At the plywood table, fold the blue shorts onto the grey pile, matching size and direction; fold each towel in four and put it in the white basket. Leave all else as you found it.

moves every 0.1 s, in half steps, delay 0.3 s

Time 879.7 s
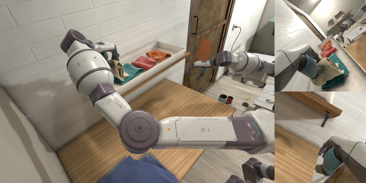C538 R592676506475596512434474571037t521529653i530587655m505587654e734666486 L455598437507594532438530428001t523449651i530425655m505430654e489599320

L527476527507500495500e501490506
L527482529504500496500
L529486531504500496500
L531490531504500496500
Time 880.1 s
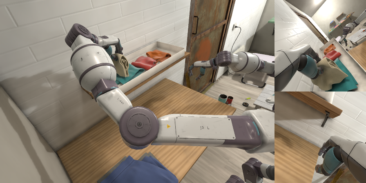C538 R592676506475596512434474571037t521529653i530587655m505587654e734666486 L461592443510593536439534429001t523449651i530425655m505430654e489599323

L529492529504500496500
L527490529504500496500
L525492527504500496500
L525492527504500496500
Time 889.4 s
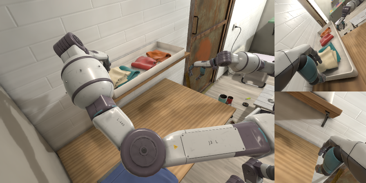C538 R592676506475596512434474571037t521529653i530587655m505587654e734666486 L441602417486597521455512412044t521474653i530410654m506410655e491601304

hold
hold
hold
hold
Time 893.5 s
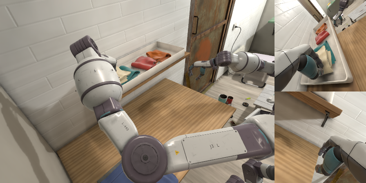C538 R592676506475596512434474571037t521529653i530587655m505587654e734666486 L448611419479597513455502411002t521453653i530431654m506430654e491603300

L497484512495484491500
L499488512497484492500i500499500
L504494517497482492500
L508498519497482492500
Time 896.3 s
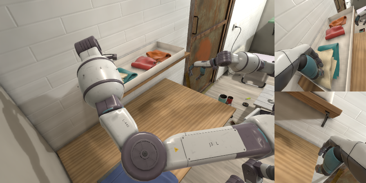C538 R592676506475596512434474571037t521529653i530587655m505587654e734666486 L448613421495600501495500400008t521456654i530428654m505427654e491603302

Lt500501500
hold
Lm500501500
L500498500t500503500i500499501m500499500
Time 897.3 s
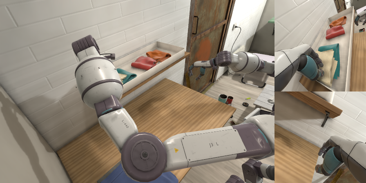C538 R592676506475596512434474571037t521529653i530587655m505587654e734666486 L447611419495600500495500400011t521458653i530427655m506426655e491602302

L502470498510510505500t500504500i500496500m500495500
L504470500510510505500t500502500i500498500m500498500
L504474500510510503500t500505500i500496500m500495500e503490492
L502474500510510503500t500502500i500498500m500498500e503494492
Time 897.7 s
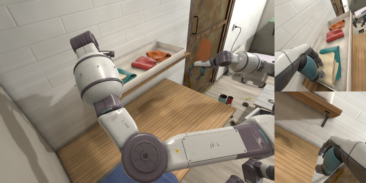C538 R592676506475596512434474571037t521529653i530587655m505587654e734666486 L448606419492600505491504401019t522462653i530422655m506422654e491602301

L502476498510508503500t500505500i500495500m500495500
L502484500506506503500t500504500i500495500m500496500
L500492500t500504500
hold
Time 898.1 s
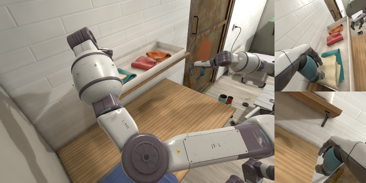C538 R592676506475596512434474571037t521529653i530587655m505587654e734666486 L448600420490599513483511402027t521466653i530419655m506418654e492601300

hold
hold
L516488516502504500500t500503500i500498500m500497500
L533476534504506500500t500501500i500499500m500499500
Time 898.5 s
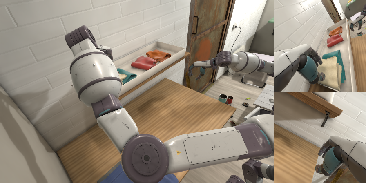C538 R592676506475596512434474571037t521529653i530587655m505587654e734666486 L448597420489598516480513403036t521470653i530414655m506414654e492601300

L542470545506506499500t500504500i500496500m500496500
L542472545506506499500t500501500i500499500m500499500
L544472545506506499500t500505500i500496500m500496500e498484524
L544470543506508499500t500501500i500499500m500499500
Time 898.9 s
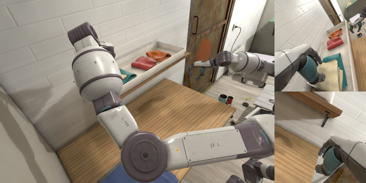C538 R592676505475596512434474571037t521529653i530587655m505587654e734666486 L452594424490598518478515404039t521472653i530413655m506412654e491600302

L548472541506508499500t500504500i500496500m500496500
L552478542504506498500t500501500i500499500m500499500
L558484538504506498500t500504500i500496500m500496500
L567488535506506499500t500501500i500499500m500499500
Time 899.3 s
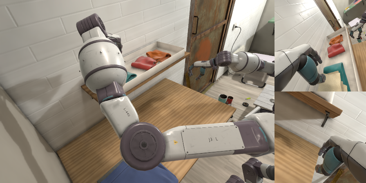C538 R592676506475596512434474571037t521529653i530587655m505587654e734666486 L462588433492597523473520406045t521475653i530409655m506409654e491597307

L571492534506506497500t500504500i500496500m500496500e499498508
L573494532504508496500t501501500i500499500m500499500e501490506
L575492534504508498500t501505500i500496500m500496500
L577492536506508499500t500501500i500499500m500499500
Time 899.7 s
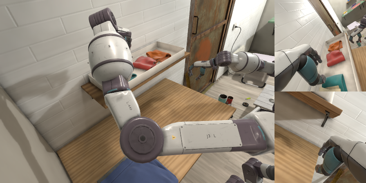C538 R592676506475596512434474571037t521529653i530587655m505587654e734666486 L475585442493596526469523408051t521477653i530406655m506406654e490597311

L578492538506508497500t500504500i500496500m500496500
L577492536504508496500t500501500i500499500m500499500
L577492536504506496500t500505500i500496500m500496500e500490522
L577494534506506497500t500501500i500499500m500499500e500490520
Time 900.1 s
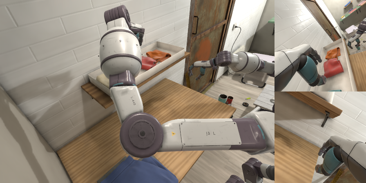C538 R592676506475596512434474571037t521529653i530587655m505587654e734666486 L490583449496595530465526410057t521481653i530403655m506403654e490595314

L578496522504508496500t500504500i500496500m500496500e500492516
L577498510502508496500t500501500i500499500m500499500
L576502500502508496500t500505500i500496500m500496500
L577504494502508496500t500501500i500499500m500499500
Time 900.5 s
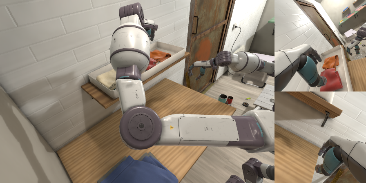C538 R592676506475596512434474571037t521529653i530587655m505587654e734666486 L507582457499594533461530413063t521484653i530400655m506400654e490593319

L575506492500508496500t500504500i500496500m500496500
L573504492500508496500t500501500i500499500m500499500e500498498
L571504491500508496500t500505500i500496500m500496500e500496498
L569504491500508496500t500501500i500499500m500499500e500496498
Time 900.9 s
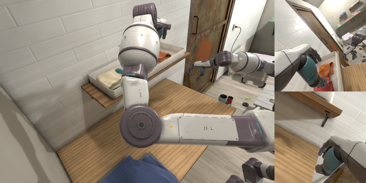C538 R592676506475596512434474571037t521529653i530587655m505587654e734666486 L523582457503594534457532415069t521487653i530397655m506397654e490593320

L567504491500508496500t500504500i500496500m500496500
L565506493500506496500t500501500i500499500m500499500
L563504494500506496500t500505500i500495500m500495500
L559504494500506498500t500506500i499494500m500494500
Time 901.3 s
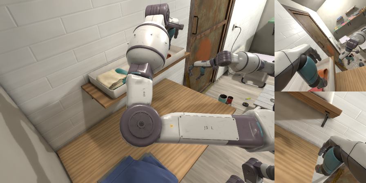C538 R592676506475596512434474571037t521529653i530587655m505587654e734666486 L538583455507594534453533418075t521490653i530394655m506394654e490592320

L539502496500504498500
Li500497500
hold
hold
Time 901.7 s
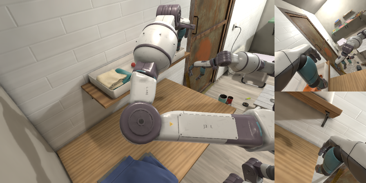C538 R592676506475596512434474571037t521529653i530587655m505587654e734666486 L551584453509594534451534420086t521495653i530388655m506388654e490592322

hold
hold
B496498499
B485493495
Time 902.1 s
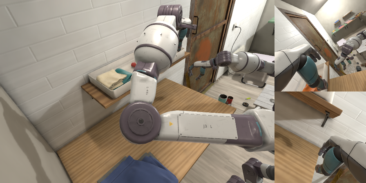C538 R592676506475596512434474571037t521529653i530587655m505587654e734666486 L551584453510593534451534420090t521497653i530387655m506387654e490592322

B470487490
B457482486
B451479485
B452479485
B460482487
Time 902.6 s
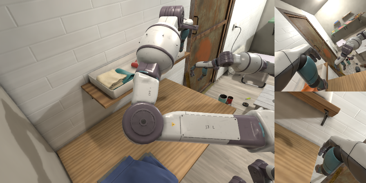C538 R598677504476596512435475572037t521529653i530587655m505587654e741666482 L556585453511594533450534421090t521497653i530387655m506387654e495592321

B473488491
hold
L489506505
hold
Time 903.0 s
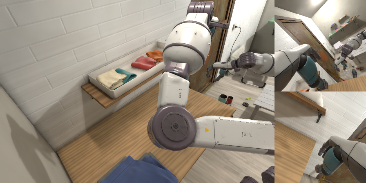C538 R625676493475596514438473574037t521529653i530587655m505587654e765666466 L582583443511593534446534423090t521497653i530387655m506387654e512592316

L494504503
hold
hold
hold
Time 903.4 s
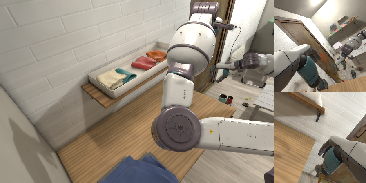C538 R627677492475596513439474575037t521529653i530587655m505587654e768666464 L583584443512594533446534423090t521497653i530387655m506387654e514592315

hold
hold
hold
hold
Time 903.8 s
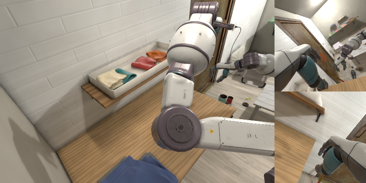C538 R628676492475596514439474575037t521529653i530587655m505587654e768666464 L584584442512593533446534423090t521497653i530387655m506387654e514592316

hold
hold
hold
hold
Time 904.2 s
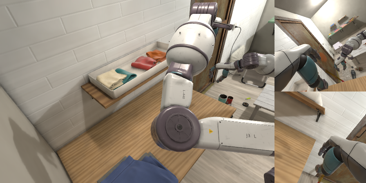C538 R627676492475596513439474575037t521529653i530587655m505587654e768666464 L583584443512593533446534423090t521497653i530387655m506387654e514592316

hold
hold
hold
hold
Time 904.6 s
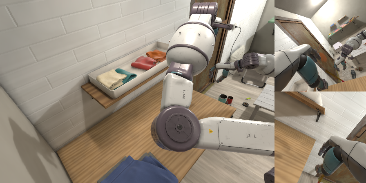C538 R627676492475596513439474575037t521529653i530587655m505587654e768666464 L583584443512593533446534423090t521497653i530387655m506387654e514592315

hold
hold
hold
hold
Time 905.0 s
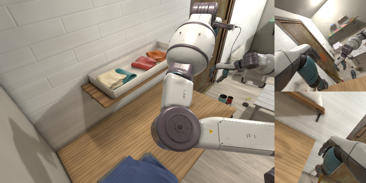C538 R627676492475596513439474575037t521529653i530587655m505587654e768666464 L583584443512593533446534423090t521497653i530387655m506387654e514592315

hold
hold
hold
hold
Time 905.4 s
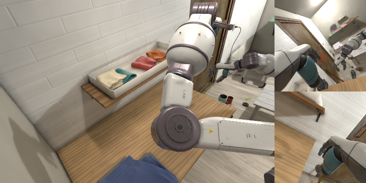C538 R627676492475596513439474575037t521529653i530587655m505587654e768666464 L583584443512593533446534423090t521497653i530387655m506387654e514592315

done
